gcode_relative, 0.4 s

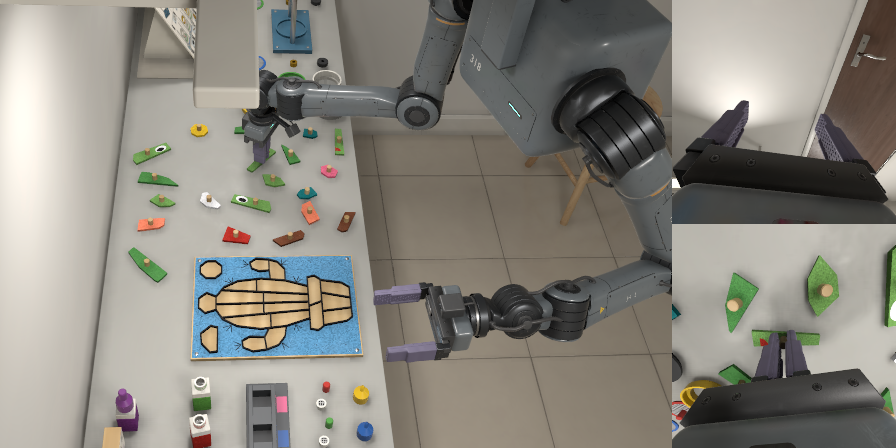R 341 -474 19, 0 0 -100, 72 70 0, 11. L 428 296 399, 97 -26 -3, 26 97 0, 94. Base. Camera 875 893 1470, -32 -57 -75, -91 40 8

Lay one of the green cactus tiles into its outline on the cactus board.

T1 G91 G1 X0.1 Y0.3 Z18.0 A0.0 B0.0 C0.0 S0.3
